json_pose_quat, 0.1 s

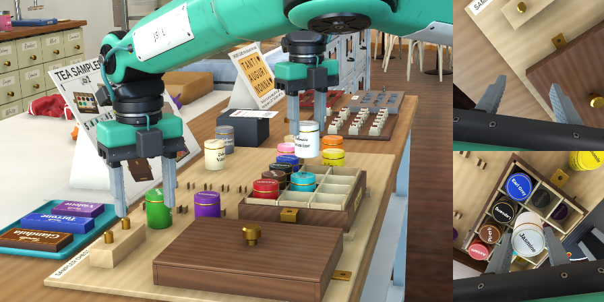R 489 -37 158, 0 0 -100, -71 -71 0, 43. L 641 350 129, 0 -1 -100, -70 -71 1, 63. Base. Camera 231 1196 451, 31 -92 -26, -95 -31 -3
{"right": {"position": [0.489, -0.037, 0.158], "rotation": [0.002, 0.924, -0.383, 0.001], "gripper": 0.043}, "left": {"position": [0.641, 0.350, 0.129], "rotation": [0.004, 0.925, -0.380, 0.002], "gripper": 0.063}, "base": [0.000, 0.000, 0.000]}

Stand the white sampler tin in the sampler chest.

{"right": {"position": [0.481, -0.022, 0.150], "rotation": [0.001, 0.924, -0.382, 0.000], "gripper": 0.033}}
